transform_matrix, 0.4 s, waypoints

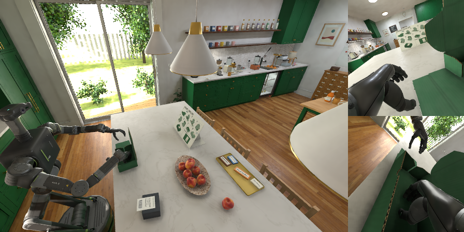R 559 -36 18, 15 0 -99, 14 99 2, 31, tips 16 24 124, 21 70 125, 4 70 126, -13 70 121, -28 72 109. L 534 286 53, 37 -31 -88, -93 -16 -33, 63, tips 15 -8 124, 21 -86 125, 4 -85 126, -12 -87 122, -27 -88 109. Base. Camera 658 -1024 1042, 29 80 -53, 94 -35 -1
right matrix: -0.978 0.138 0.154 0.559 0.140 0.990 -0.003 -0.036 -0.153 0.018 -0.988 0.018; gripper: 0.031; thumb: 0.016 0.024 0.124; index: 0.021 0.070 0.125; middle: 0.004 0.070 0.126; ring: -0.013 0.070 0.121; little: -0.028 0.072 0.109
left matrix: 0.039 -0.930 0.366 0.534 -0.938 -0.161 -0.309 0.286 0.346 -0.331 -0.878 0.053; gripper: 0.063; thumb: 0.015 -0.008 0.124; index: 0.021 -0.086 0.125; middle: 0.004 -0.085 0.126; ring: -0.012 -0.087 0.122; little: -0.027 -0.088 0.109
base: 0.000 0.000 0.000

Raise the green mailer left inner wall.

right matrix: -0.980 0.137 0.145 0.557 0.136 0.991 -0.017 -0.038 -0.146 0.003 -0.989 0.008; gripper: 0.030; thumb: 0.017 0.026 0.124; index: 0.021 0.071 0.126; middle: 0.004 0.070 0.125
left matrix: 0.035 -0.926 0.376 0.536 -0.936 -0.162 -0.312 0.291 0.350 -0.341 -0.872 0.049; thumb: 0.016 -0.007 0.124; middle: 0.004 -0.086 0.126; little: -0.027 -0.089 0.109
